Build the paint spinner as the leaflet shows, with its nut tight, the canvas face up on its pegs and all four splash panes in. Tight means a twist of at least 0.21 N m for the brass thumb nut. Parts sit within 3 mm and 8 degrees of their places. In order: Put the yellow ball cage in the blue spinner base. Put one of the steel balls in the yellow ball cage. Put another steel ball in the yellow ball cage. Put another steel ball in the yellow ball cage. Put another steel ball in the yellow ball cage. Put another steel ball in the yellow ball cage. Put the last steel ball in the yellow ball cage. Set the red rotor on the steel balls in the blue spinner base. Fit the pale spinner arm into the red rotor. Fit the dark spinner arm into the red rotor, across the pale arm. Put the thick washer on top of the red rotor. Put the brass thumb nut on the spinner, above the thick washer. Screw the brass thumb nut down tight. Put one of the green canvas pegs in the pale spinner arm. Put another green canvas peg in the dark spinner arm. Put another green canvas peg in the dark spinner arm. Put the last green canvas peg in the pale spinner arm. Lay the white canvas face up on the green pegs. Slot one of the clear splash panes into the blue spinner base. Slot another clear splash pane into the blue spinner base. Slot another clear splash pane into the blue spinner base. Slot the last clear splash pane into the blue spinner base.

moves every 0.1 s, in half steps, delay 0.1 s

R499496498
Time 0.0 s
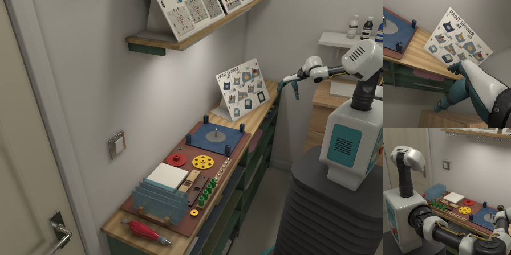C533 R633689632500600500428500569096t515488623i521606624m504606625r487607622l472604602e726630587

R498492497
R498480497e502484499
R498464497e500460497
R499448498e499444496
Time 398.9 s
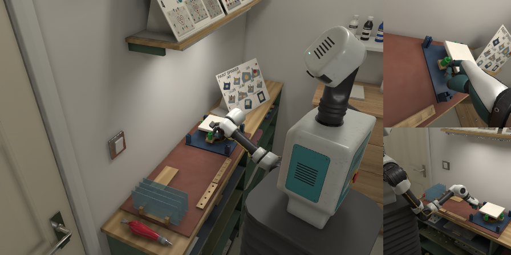C533 R537721563500600500467500594000t532578594i529609621m505540564r490538559l478538554e594698481

R499496498
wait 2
R500482497
R500466500
R502454509500498500500
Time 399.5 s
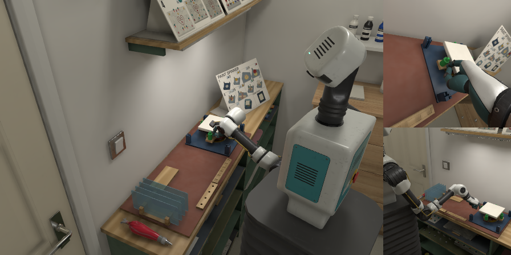C533 R537719563500600500467500594000t532578594i529609621m505540564r490538559l478538554e594698481

R505452522500496500500
R511460550500492500500
R515470574500490500500
R519476589500488500500
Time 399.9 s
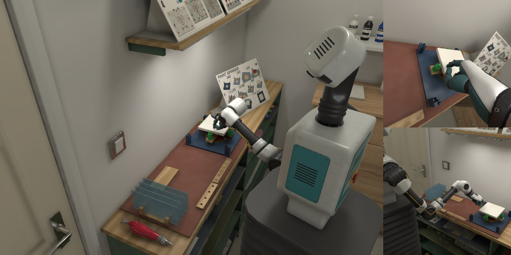C533 R539711571500600500463500593000t532578594i529609621m505540564r490538559l478538554e594695489

R518476593500486500500
R518474590500486500500
R518472588501488502500
R516474582501488502500
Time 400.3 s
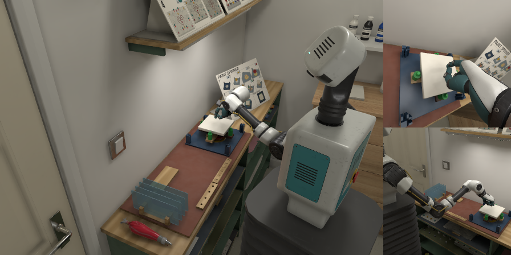C533 R543706591500600499454501589000t532578594i529609621m505540564r490538559l478538554e597686506

R514480573503488500500
R512482564503490500500
R512482554501492502500
R510484545501494502500
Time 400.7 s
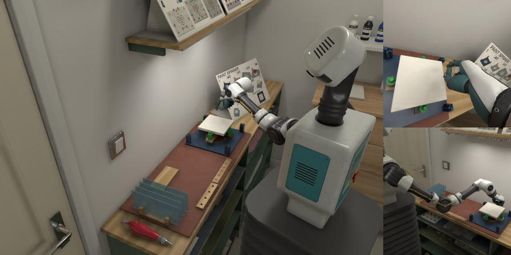C533 R545703607500600500447500585000t532578594i529609621m505540564r490538559l478538554e596675517

R510486538502494499500
R507488528502496499500
R503488520503498500500
R502494509
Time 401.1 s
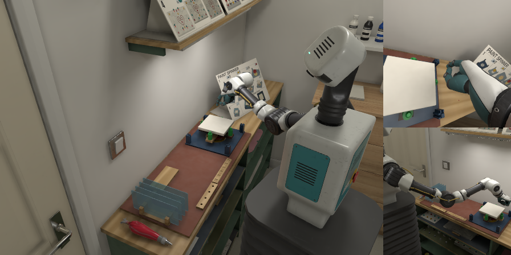C533 R547701615500600500444500583000t532578594i529609621m505540564r490538559l478538554e593666523

hold
hold
hold
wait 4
R511504494500492500500
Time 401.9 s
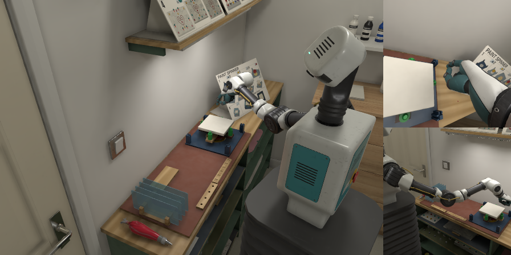C533 R547701616500600500444500583000t532578594i529609621m505540564r490538559l478538554e592664523

R524514491500484500500
R534522491500478500500
R538526490500476500500
R533524490500478500500
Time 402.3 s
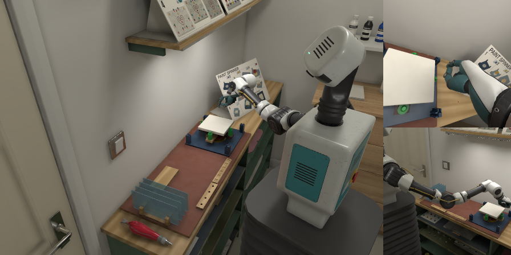C533 R551704615500600500436500577000t532578594i529609621m505540564r490538559l478538554e597666524

R525520490500480500500
R519512492500484500500
R515508493500490500500
R508502494
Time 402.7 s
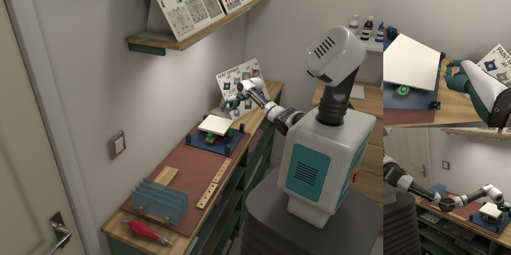C533 R557709614500600500425500567000t532578594i529609621m505540564r490538559l478538554e604668524

R505498496500498500500
hold
hold
hold
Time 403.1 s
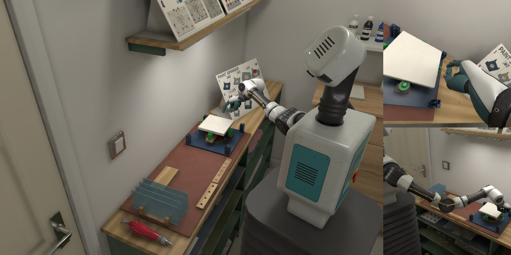C533 R558710614500600500424500565000t532578594i529609621m505540564r490538559l478538554e605668524

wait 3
R499504496
R499514496
R499520496
R502520496
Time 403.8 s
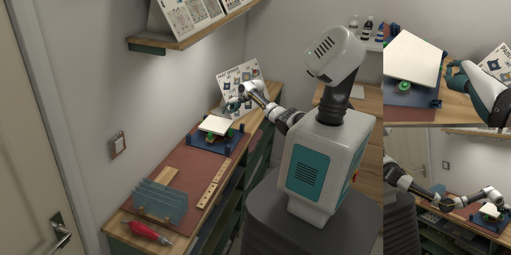C533 R558713614500600500424500565000t532578594i529609621m505540564r490538559l478538554e604668524

R502516496
R499514496
R499508496
R499504496
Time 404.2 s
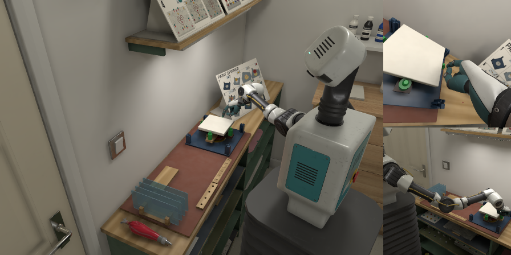C533 R558717614500600500424500565000t532578594i529609621m505540564r490538559l478538554e604669524

R501502494
hold
R499496493
hold
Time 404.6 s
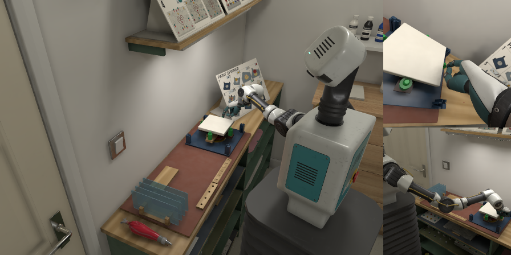C533 R558718613500600500424500565000t532578594i529609621m505540564r490538559l478538554e604669523

hold
R498494494
hold
hold
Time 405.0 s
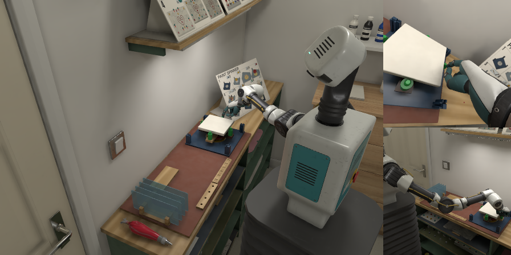C533 R558718613500600500424500565000t532578594i529609621m505540564r490538559l478538554e604670523

R501496494
R499496493
hold
hold
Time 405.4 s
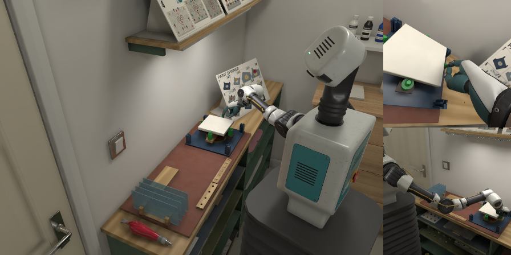C533 R557718612500600500424500565000t532578594i529610621m505540564r490538559l478538554e604670523

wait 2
R502494499
R502492503
hold
R502492499
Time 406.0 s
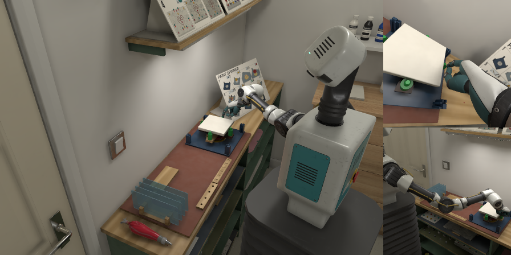C533 R558718613500600500424500565000t532578594i529610621m505540564r490538559l478538554e604669523

hold
hold
R500482497
R499468496500502500500
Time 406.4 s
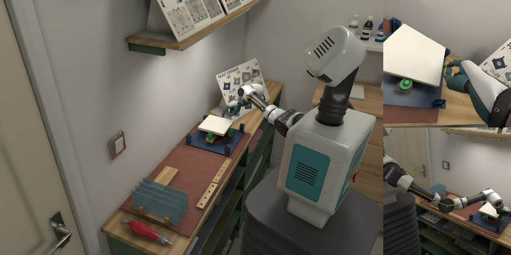C533 R558717613500600500424500565000t532578594i529610621m505540564r490538559l478538554e604669523

R495452497500504500500
R489448499500508500500
R477448503500518500500
R465460504500526500500
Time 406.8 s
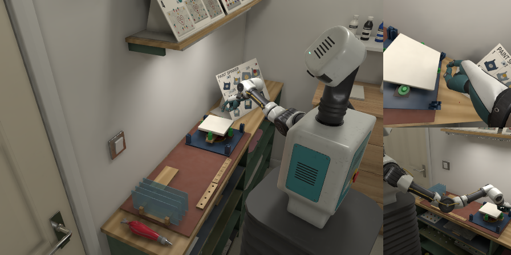C533 R556708614500600500427500568000t532578594i529610621m505540564r490538559l478538554e604668524

R461466505500526500500
R467472503500522500500
R477476503500516500500
R484482500502512499500
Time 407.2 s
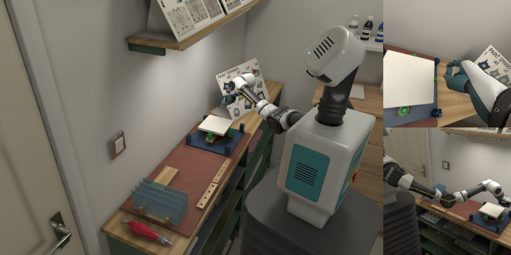C533 R549702615500600499440500580000t532578594i529610621m505540564r490538559l478538554e595665524

R493488498
hold
hold
R500496497
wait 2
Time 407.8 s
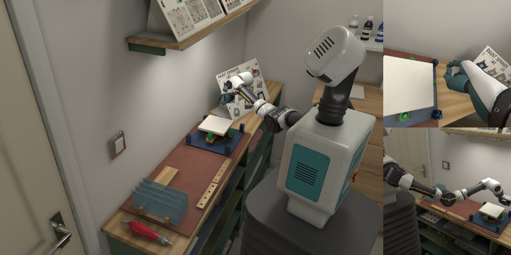C533 R547701616500600500443500582000t532578594i529610621m505540564r490538559l478538554e592664523

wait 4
Rt500499502m500500501
Rt499485515i498499501m500498512
Rt494456530i497498502m500509540r500500501l500500501
Rt489430527i496495503m500541555r500502505l501500502
Rt486431512i497497502m502564543r500501504l501501504
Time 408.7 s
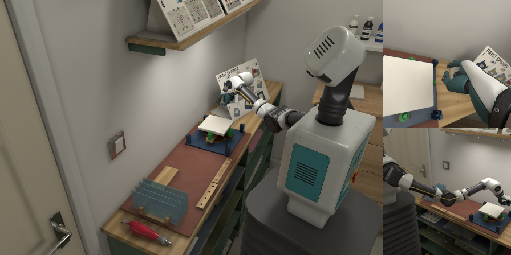C533 R547701616500600500443500582000t531561612i527609622m504538582r490538559l478538555e592664523

Rt488453499m501554518r500501503
Rt493477496m500528502r500500502l500501502
Rm500509500
Rm500503500r500501501l501501501
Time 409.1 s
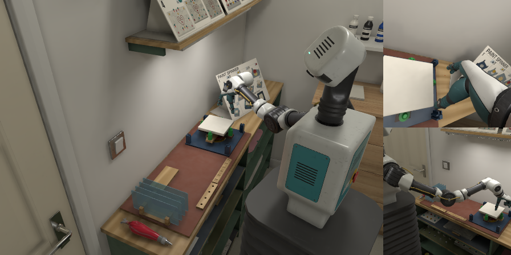C533 R547701616500600500443500582096t516491624i524606624m507603625r490539564l478538558e592664523

Rr500501501
Rr500501501
hold
R503496488
R507496474
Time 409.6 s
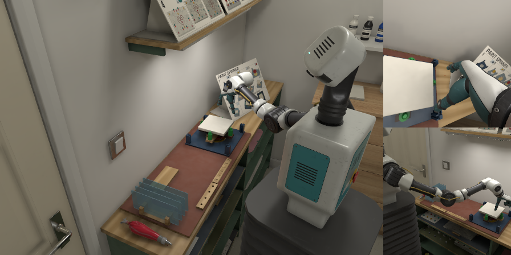C533 R547701616500600500443500582096t515488623i524606624m507606625r490540566l479539559e592664523

R511498456500502500500
R517496438
R522496421
R526496411
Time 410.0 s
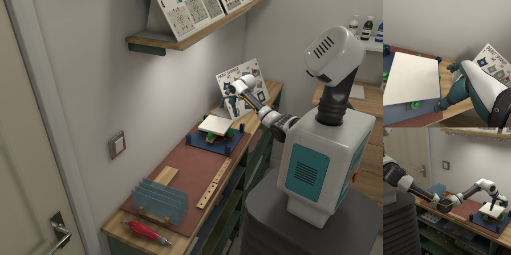C533 R550701606500600500444500583096t515488623i524606624m507606625r490540566l479539560e599673519

R527498405
R527498405
R522496419
R516496436
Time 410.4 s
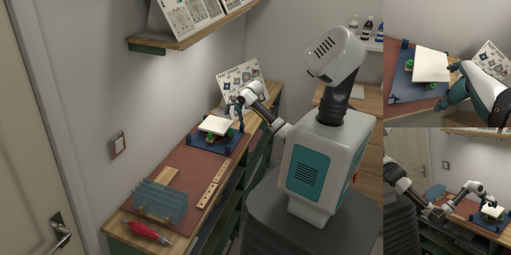C533 R556701587500600501444499583096t515488623i524606624m507606625r490540566l479539560e614685511

R511498459
R505498481
hold
hold
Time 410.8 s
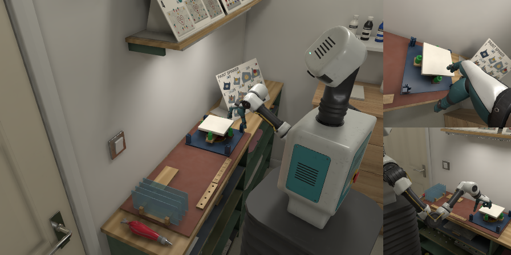C533 R558701580500600500444500583096t515488623i524606624m507606625r490540566l479539560e620688507

R499496498
hold
B500499503
B498497512
B496495526
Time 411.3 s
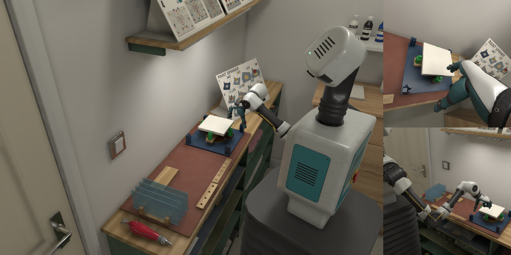C533 R557701580500600500444500583096t515488623i524606624m507606625r490540566l479539560e620688507

B494492539
B493489551
B492486561
B491485569
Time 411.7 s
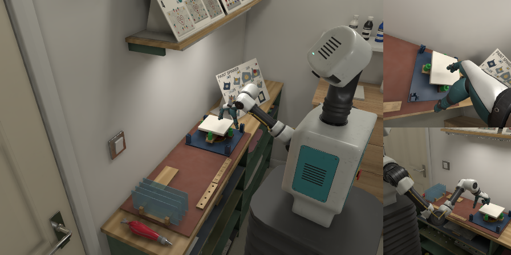C533 R544701576500600500435500576096t515488623i524606624m507606625r490540566l479539560e614688511

B490483575
B490483577
R499496496 B491483577
B491483575
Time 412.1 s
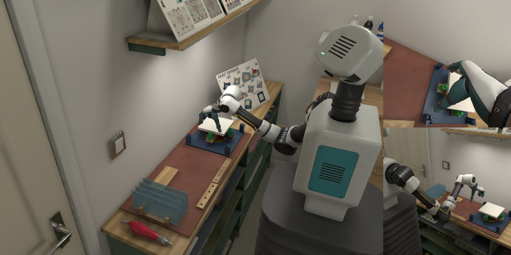C533 R520701566500600500421500561096t515488623i524606624m507606625r490540566l479539560e602688517

B491485568
B492487560
B493489550
B495491539
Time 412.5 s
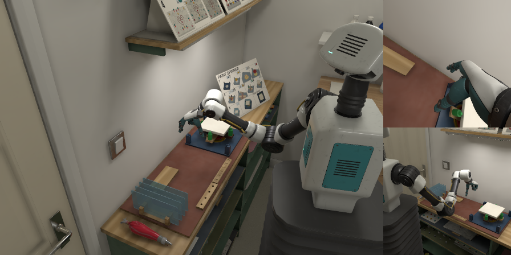C533 R499701552500600500410500544096t515488623i524606624m507606625r490540566l479539560e589688520

B496495526
B498498511
hold
hold
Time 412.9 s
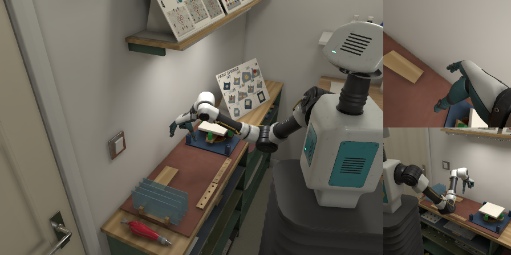C533 R491701545500600500407500536096t515488623i524606624m507606625r490540566l479539560e583688520

hold
hold
R497498487500494500500t500504501i500494501m500495500
R495498474500488500500t500511501i500485501m500488500
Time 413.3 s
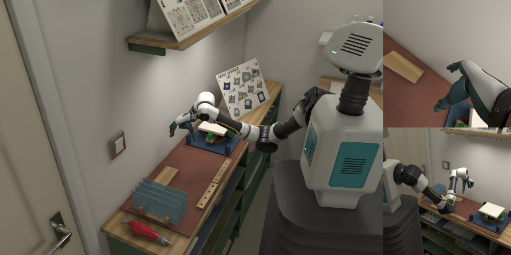C533 R491701545500600500407500536096t515488623i524606624m507606625r490540566l479539560e584688521

R490498462501482502500t500511501i500486501m500488500
R488498453501478502500t500512500i500489500m500488500
R485500443501474502500t500512500i500489500m500488500
R483500437500470503500t500512500i500489500m500488500
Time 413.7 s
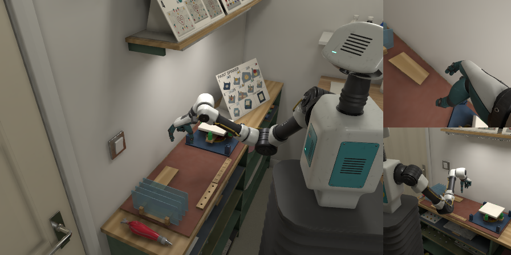C533 R489701538500600501403500525075t515501625i524590626m506592625r490540566l479539560e582689517

R481500431500466503500t500512500i500489500m500488500
R479500425500462503500t500511500i500488500m500488500
R478500421500462503500t500510500i500487500m500488500
R477502419498460501500t500509500i500487500m500488500
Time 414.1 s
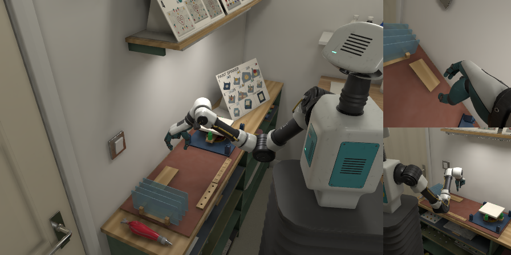C533 R485702524498600501400498501044t515516625i524575626m506576625r490540566l479539560e578692508

R477502419498460501500t500510500m500488500
R478502421500460503500t500510500i500493500m500495500
R478502418500460503500t500510500m500494500
R478500421498462501500t500503499i499495499m500496499
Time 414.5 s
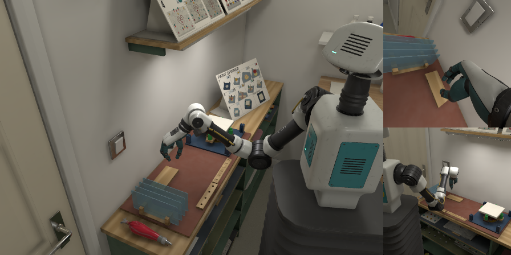C533 R480703507497600499404497472019t515528625i524561626m506562626r490540566l479539560e571692498

R478500418498462501500t500503500i500499500m500497500
R478502421498462501500t500505499i499497499m500498499
R479502422500462503500t500502500i500501500m500500501
R480502424500462503500m500501500
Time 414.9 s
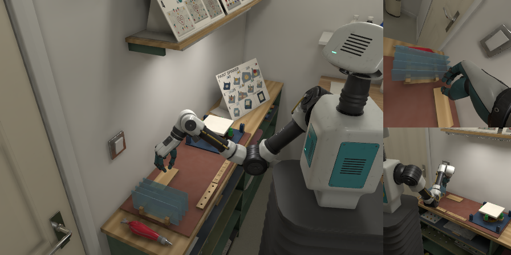C533 R475704490496600498416496446009t515534624i524558625m506558625r490540566l479539560e564690487

R481500428498464501500m500501500
R481498434498468501500
R483500440498470501500
R486500447498474501500
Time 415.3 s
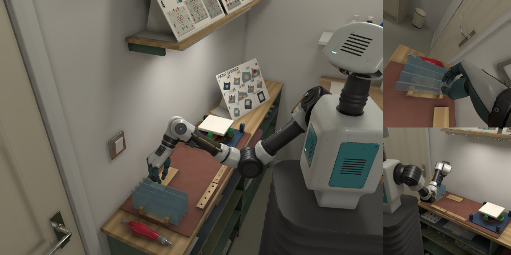C533 R470705475496600496433494426009t515535624i524559625m506559625r490540566l479539560e557686479

R488498453498476501500
R489498457498480501500
R490498462500482500500
R494498469500486500500
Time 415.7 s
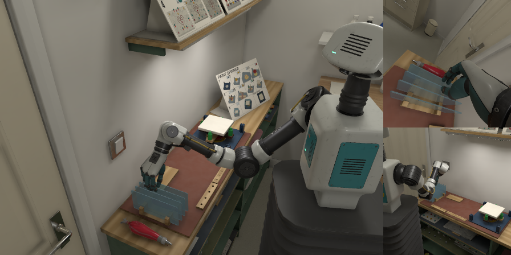C533 R467706465497600494448493415009t515535624i524559625m506559625r490540566l479539560e553681474

R496498475500488500500
R497498480498490501500
R499498486
hold
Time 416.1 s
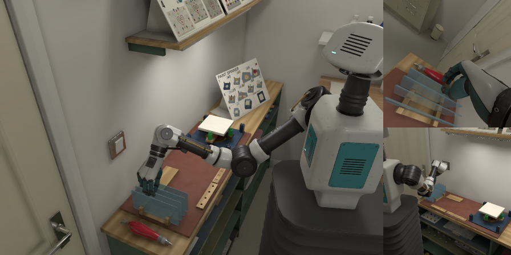C533 R466706460497600494456493410009t515535624i524559625m506559625r490540566l479539560e550678472

hold
hold
hold
R500510497
R501524494
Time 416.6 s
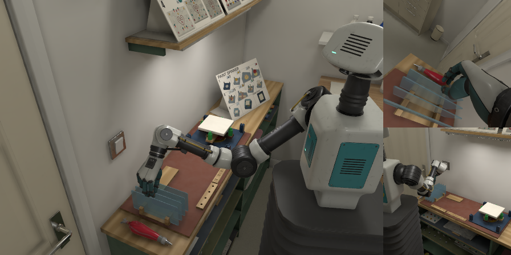C533 R466706459497600493457493410009t515535624i524559625m506559625r490540566l479539560e550678471

R501532494
R501528494501500502500
R500522497
R502514499
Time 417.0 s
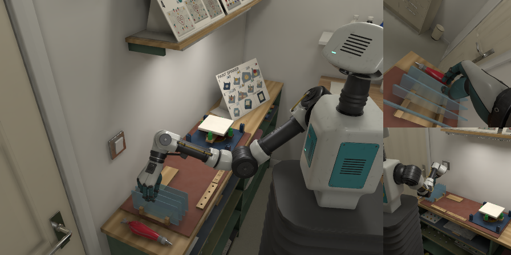C533 R465712458497600493457493410009t515535624i524559625m506559625r490540566l479539560e551679471

R502506499
hold
hold
R503496498t500504500i500495500m500495500
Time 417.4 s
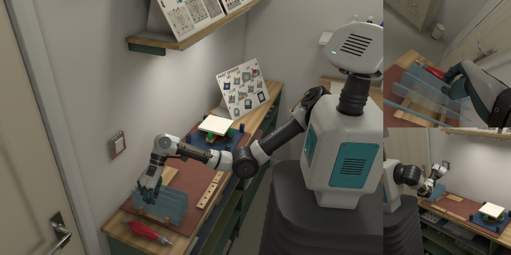C533 R465715459497600494457493410009t515535624i524559625m506559625r490540566l479539560e551680471

hold
Rt500504500i500494500m500495500
Rt500504500i500495500m500495500
Rt500502499i500499499m500499499
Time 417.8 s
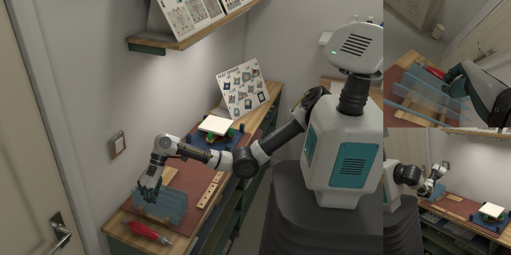C533 R465715458497600494457493410001t515538625i524554626m507554625r490540566l479539560e551680471

Rt500507497i499498498m499498498r500500499l500500499
Rt501511496i498496498m499497498r500500497l500500497
Rt501509497
Ri499495498m500496498r500500497l501500497
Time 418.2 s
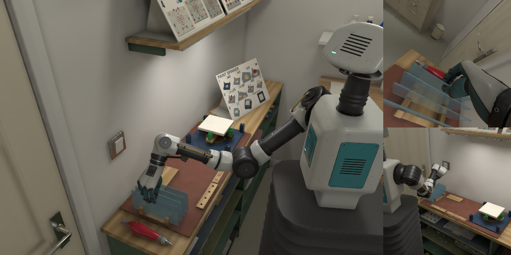C533 R465715458497600494457493410000t515540624i523554626m506554625r490540564l479539558e551680471

Rr500500497
Rl501501498
R502494499r500500497l500500498
R502486499
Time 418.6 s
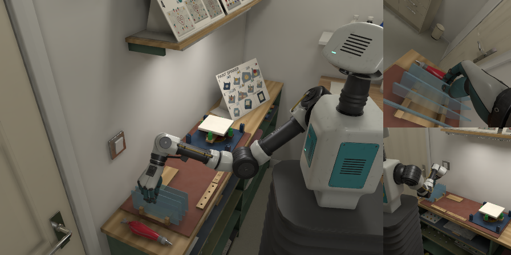C533 R465715458497600494457493410000t515539624i524553625m506554625r490540560l479540555e551680471

R500474497r500501497l500500498
R502462496
R503452498
R502440499r500501499l500501499
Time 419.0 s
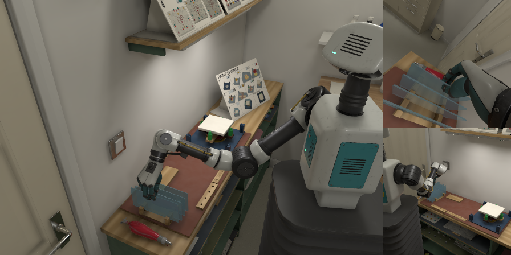C533 R465709458497600494456493410000t515539624i524553625m506554625r490541557l479540553e551679471

R502428499
R504418502502502499500
R507414512502508499500r499501499l500501499
R517428540500524500500
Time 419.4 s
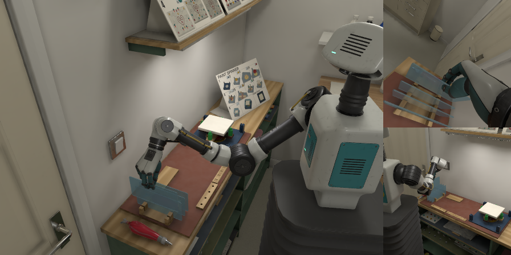C533 R466695459497600494455493411000t515539624i524553625m506554625r490541557l478541552e548676471

R529446572500540500500
R538472593499550498500
R540490599499554498500
R539500601500556500500
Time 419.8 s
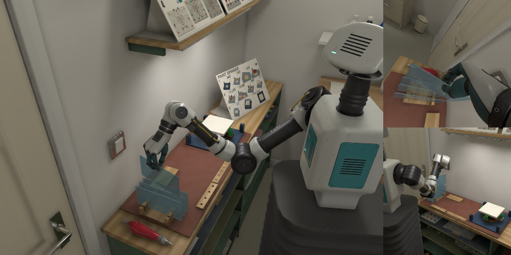C533 R471686475495600495431493428000t515539624i524553625m506554625r490542556l478542551e551680477

R538500600500556500500
R537498598500556500500
R538498600502554499500
R538498600502554499500
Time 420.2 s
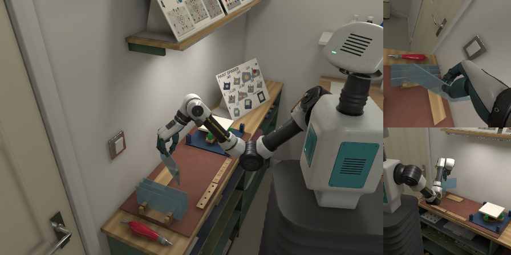C533 R479686497493600497408492462000t515539624i524553625m506554625r490542556l478542551e562688491

R541498600502556499500
R541498597500556500500
R544498598501556502500
R543498596503554500500
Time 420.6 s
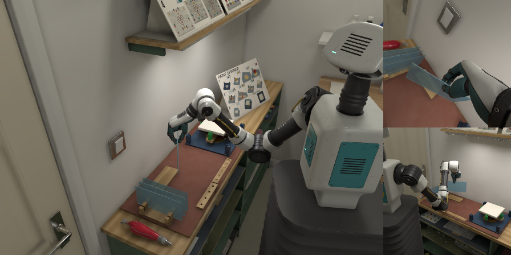C533 R487686519493600500400493502000t515539624i524553625m506554625r490542556l478542551e573690506

R544498595502554499500
R547498595500554500500
R550496596500554500500
R550496596500554500500
